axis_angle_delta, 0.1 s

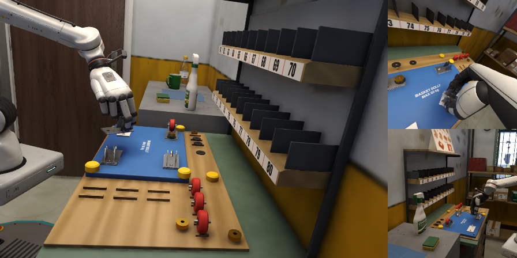R 465 136 118, 10 19 -98, 81 -59 -3, 27, tips 21 42 177, 33 87 178, 9 93 179, -14 60 80, -31 59 72. Base. Camera 888 -692 423, -20 93 -31, 96 24 12

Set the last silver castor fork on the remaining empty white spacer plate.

position: -1.6 5.6 -0.3; rotation: 0.08 0.00 1.00 17.0; gripper: 1.2; thumb: 0.4 3.2 -1.1; index: -0.2 -1.4 -0.5; middle: -0.1 -2.0 -0.9; ring: 0.0 0.0 0.0; little: 0.1 0.0 0.0
base: 0.0 0.0 0.0
